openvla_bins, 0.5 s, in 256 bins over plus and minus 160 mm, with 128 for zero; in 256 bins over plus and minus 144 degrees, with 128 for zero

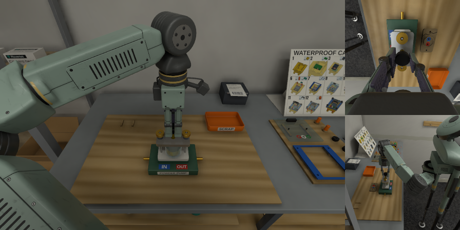R 2 33 471, 1 77 63, 0 -63 77, 29. Base. Head 0 39. Camera 1356, 0 -78 -63

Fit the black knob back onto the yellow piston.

128 120 121 128 128 128 45 128 128 128 128 128
